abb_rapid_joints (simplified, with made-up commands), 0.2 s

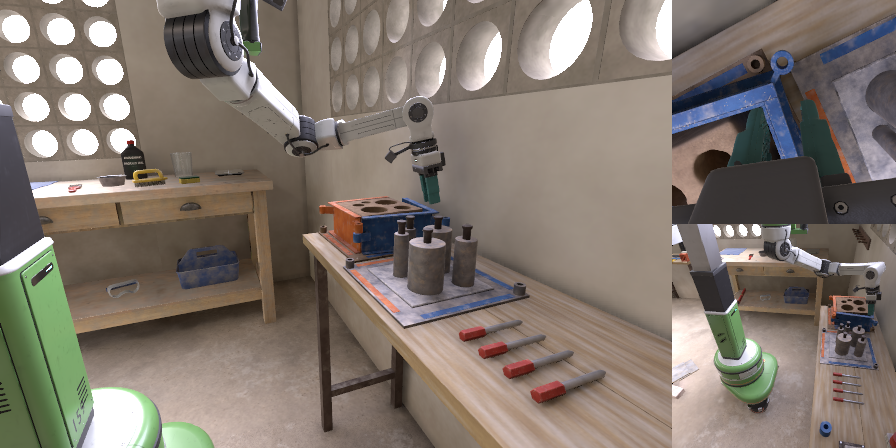R joints -50 60 76 92 -57 -92 -18, 859 0 152, 19 -8 -98, -28 -96 2, 28. Torso joints 496. Base. Camera 305 -742 335, 34 90 -27, 93 -36 -3
MoveAbsJ [-50.3,60.0,76.0,91.9,-57.3,-91.5,-17.9], v10, fine, tool0;
g_MoveTo 27.6;
Set_torso [495.6];
Set_base [0.0,0.0,0.0];

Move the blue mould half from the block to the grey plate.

MoveAbsJ [-48.9,61.3,76.1,90.1,-60.0,-100.9,-24.3], v200, fine, tool0;
